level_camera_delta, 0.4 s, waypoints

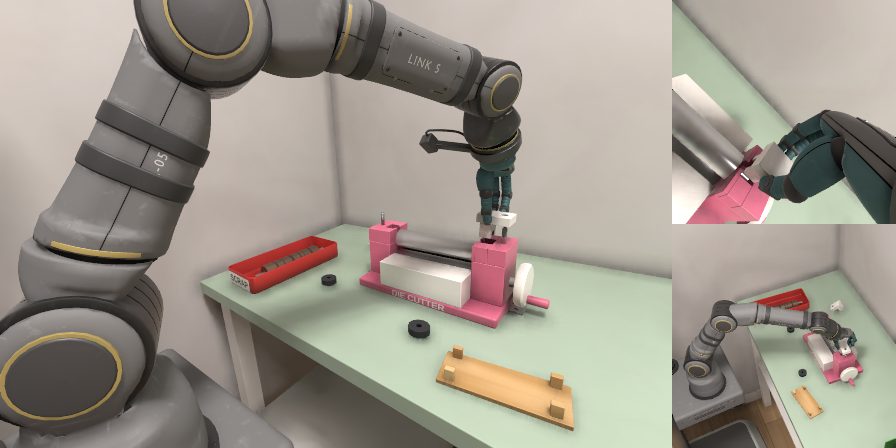R 246 149 498, 0 100 0, 68 0 74, 27, tips 13 18 104, 17 57 105, 3 57 106. Base. Camera 313, -2 28 96, 100 8 0

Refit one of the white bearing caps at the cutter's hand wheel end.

R502510500495496498485t501518495i500489497m500493498 B500500500
